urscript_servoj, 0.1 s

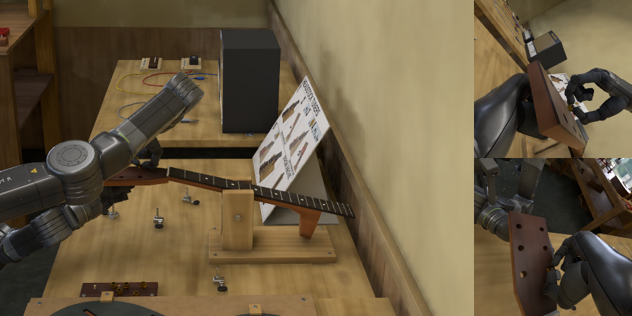R joints 109 -3 -71 34 119 -106 -82, 547 42 195, -1 1 -100, -65 76 1, 2, tips 18 34 106, 19 57 107, 6 44 73, -10 40 65, -21 39 59. L joints 35 -1 -52 110 -77 -83 155, 536 42 171, 95 -19 26, -19 -98 -1, 5, tips 16 -32 124, 16 -59 125, 7 -45 62, -10 -43 56, -22 -42 51. Torso joints 176. Base. Camera 296 -1468 865, 28 88 -39, 96 -29 2
servoj([1.8987, -0.0516, -1.2400, 0.5932, 2.0730, -1.8504, -1.4359]) # right
rq_move(250) # right
set_thumb([0.018, 0.034, 0.106]) # right
set_index([0.019, 0.057, 0.107]) # right
set_middle([0.006, 0.044, 0.073]) # right
set_ring([-0.010, 0.040, 0.065]) # right
set_little([-0.021, 0.039, 0.059]) # right
servoj([0.6044, -0.0118, -0.9106, 1.9199, -1.3480, -1.4483, 2.7077]) # left
rq_move(242) # left
set_thumb([0.016, -0.032, 0.124]) # left
set_index([0.016, -0.059, 0.125]) # left
set_middle([0.007, -0.045, 0.062]) # left
set_ring([-0.010, -0.043, 0.056]) # left
set_little([-0.022, -0.042, 0.051]) # left
set_torso([0.176])
set_base([0.000, 0.000, 0.0000])

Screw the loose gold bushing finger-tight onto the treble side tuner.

servoj([1.8949, -0.0294, -1.2421, 0.6404, 2.0672, -1.8189, -1.3797]) # right
rq_move(255) # right
set_thumb([0.018, 0.036, 0.104]) # right
set_index([0.019, 0.053, 0.106]) # right
set_middle([0.006, 0.044, 0.071]) # right
set_ring([-0.010, 0.040, 0.063]) # right
set_little([-0.021, 0.039, 0.057]) # right
servoj([0.6058, -0.0127, -0.9084, 1.9210, -1.3471, -1.4470, 2.7061]) # left
rq_move(255) # left
set_thumb([0.021, -0.049, 0.118]) # left
set_index([0.019, -0.043, 0.119]) # left
set_base([0.000, 0.000, 0.0003])
